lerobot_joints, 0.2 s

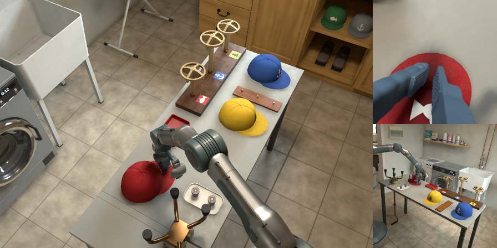R joints 14 74 63 0 43 -92, 695 -164 21, -1 0 -100, -98 20 1, 11. Torso joints 323. Base. Camera 76 376 1422, 41 -45 -80, -75 -67 0
{"j1.pos": 13.9, "j2.pos": 74.3, "j3.pos": 63.0, "j4.pos": 0.2, "j5.pos": 43.1, "j6.pos": -92.2, "grip.pos": 13, "t1.pos": 323.4, "forward.pos": 0.0, "left.pos": 0.0, "turn_left.pos": 0.0}

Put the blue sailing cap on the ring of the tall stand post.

{"j1.pos": 16.4, "j2.pos": 73.9, "j3.pos": 64.3, "j4.pos": 0.2, "j5.pos": 42.2, "j6.pos": -90.8, "grip.pos": 13, "t1.pos": 323.3, "forward.pos": 0.0, "left.pos": 0.2, "turn_left.pos": 0.0}
